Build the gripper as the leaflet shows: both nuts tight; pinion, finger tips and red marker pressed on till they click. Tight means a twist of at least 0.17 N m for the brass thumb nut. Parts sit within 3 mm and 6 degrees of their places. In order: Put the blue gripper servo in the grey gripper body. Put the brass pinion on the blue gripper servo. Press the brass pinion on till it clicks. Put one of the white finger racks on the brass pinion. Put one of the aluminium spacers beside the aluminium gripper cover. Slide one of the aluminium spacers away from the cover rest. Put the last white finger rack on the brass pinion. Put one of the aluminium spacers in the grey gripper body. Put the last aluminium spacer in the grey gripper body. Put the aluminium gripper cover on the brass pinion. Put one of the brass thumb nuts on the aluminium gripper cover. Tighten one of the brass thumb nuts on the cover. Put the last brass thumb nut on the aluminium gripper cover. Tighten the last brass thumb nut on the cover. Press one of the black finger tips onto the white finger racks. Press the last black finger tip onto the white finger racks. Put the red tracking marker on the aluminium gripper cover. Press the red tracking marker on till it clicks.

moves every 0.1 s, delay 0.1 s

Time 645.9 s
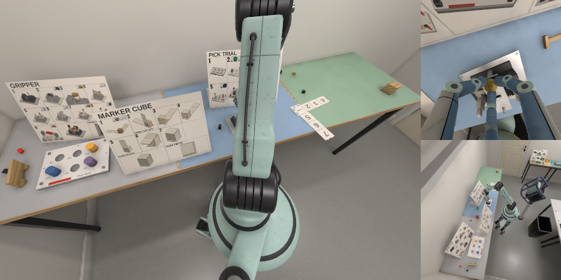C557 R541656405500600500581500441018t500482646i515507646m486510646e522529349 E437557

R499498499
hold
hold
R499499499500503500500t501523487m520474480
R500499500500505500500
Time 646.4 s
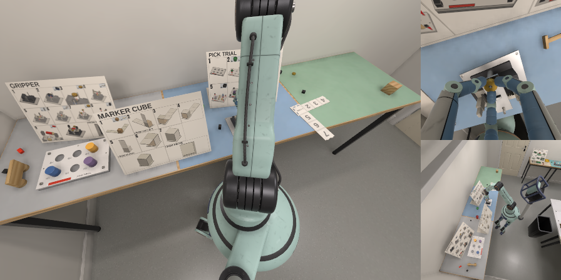C557 R540656404500600500581500441018t500482646i515507646m486510646e522529349 E437557

R500498500500505500500
R499498499500505500500
hold
hold
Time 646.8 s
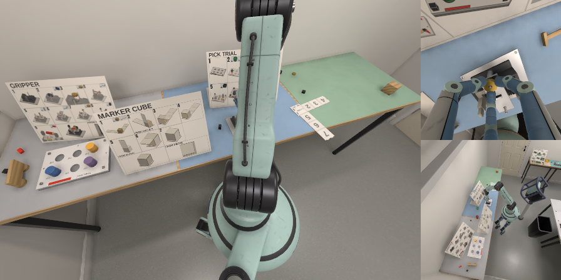C557 R541656404500600500577500436018t500482646i514508646m485509646e522529349 E437557

Rt501518491i477493487m519482486
Rt500506497i492498496m506493496
Rt500499500i501500500m499500500
Rt500497500i502502500m497501500
R500499500t500497500i502502500m496501500
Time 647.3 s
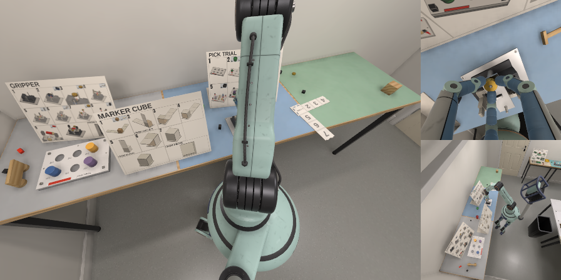C557 R540656404500600500576500435022t500481646i517508646m485511647e522529349 E437557

R500500500
hold
Ri501501500
Rt500499500m499500500
Ri501501500m499500500
Ri501501500
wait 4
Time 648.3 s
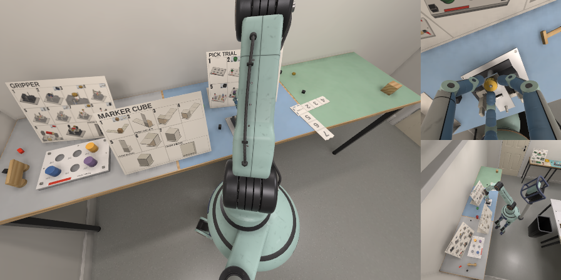C557 R540655404500600500576500435029t500477646i520511646m481511647e522529349 E437557

R500501500
hold
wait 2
R500487500501497500500t500497500i503502500m497502500
R500473500502492500500
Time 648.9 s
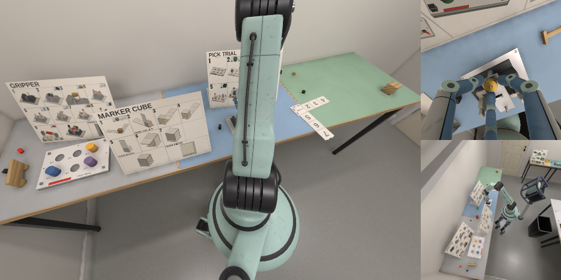C557 R540656404500600500576500435029t500477646i520511646m481511647e522529349 E437557

R499462500507481498500
R498458502512471496500t500499500
R496460503516468494500
R494466505518468492500
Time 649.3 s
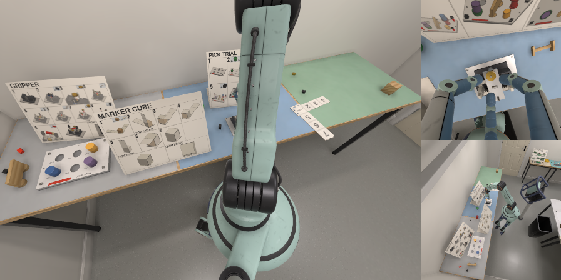C557 R540641405502599511590503457035t500474646i522513646m478513647e520520338 E437557

R492471509519472490500
R490475512519477490500
R489482511516484493500
R491489509511490495500
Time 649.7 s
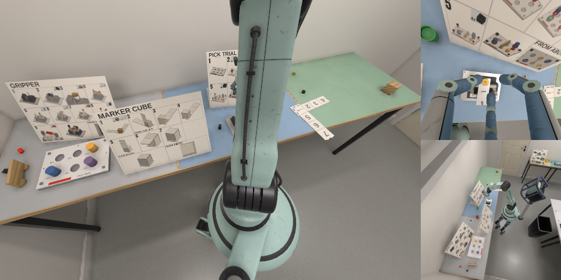C557 R537628410505592539600495498036t500474646i523513646m478513647e516511324 E437557

R496495506506495497500
hold
R500499501
hold
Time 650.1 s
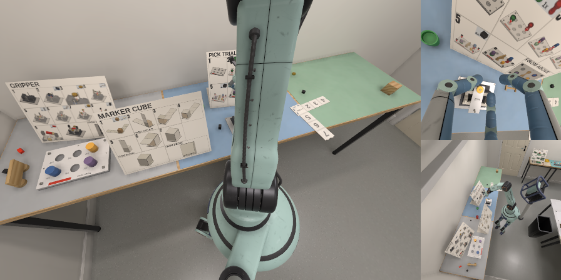C557 R535625412505587549599490507036t500474646i523513646m478513647e515510321 E437557

hold
B499500501
B492500508
B479500522
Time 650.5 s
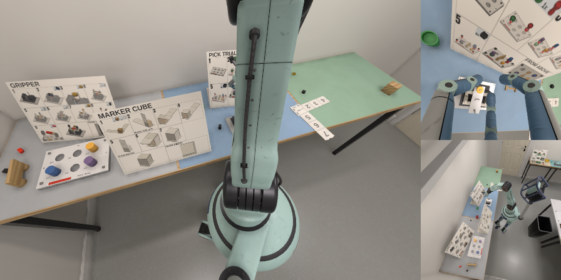C557 R535624412505587549599490507036t500474646i523513646m478513647e515510321 E437557

B464499538
B452498550
B444497558
B441497562
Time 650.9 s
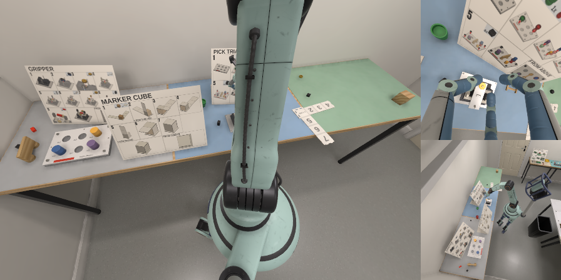C557 R535624412505587549599490506036t500474646i523513646m478513647e513510323 E437557

B442497561
B448498554
B458498545
B470499533
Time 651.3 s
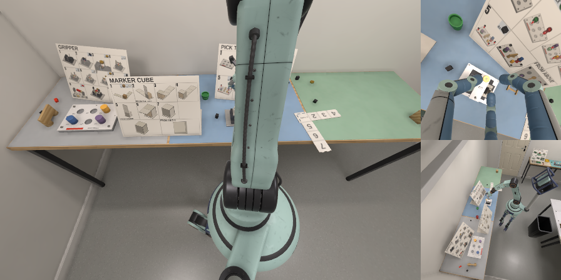C556 R534624413505587549599490507036t500474646i523513646m478513647e512510323 E437557

B485500517
B494499505
B493495499
B486491499
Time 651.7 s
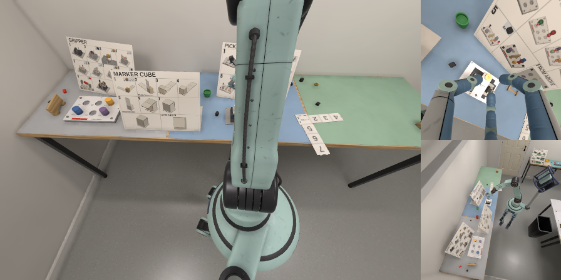C557 R535624412505587549599490507036t500474646i523513646m478513647e515510321 E437557

B476486500
B468482500
B461478500
B456475500
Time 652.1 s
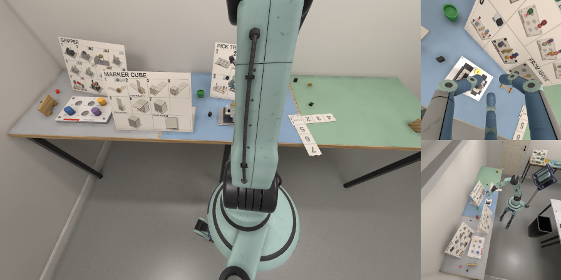C557 R535624412505587549599490507036t500474646i523513646m478513647e513510321 E437557

B451472501
B446470501
B443468500
B441466500
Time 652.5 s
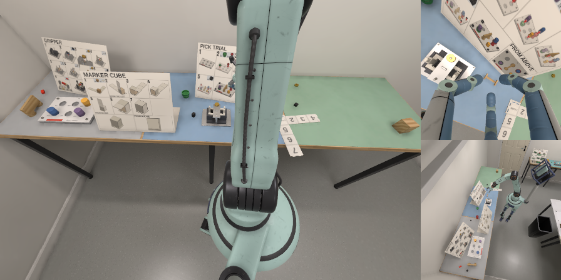C557 R535624412505587549599490507036t500474646i523513646m478513647e511510321 E437557

B440465500
B439465500
B440465500
B442467501
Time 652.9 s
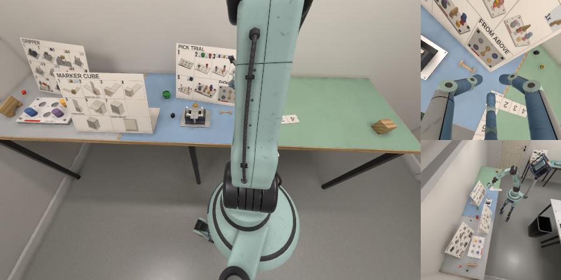C557 R534624412505587549599490507036t500474646i523513646m478513647e511510321 E437557

B445469501
B449471500
B453473500
B459476500
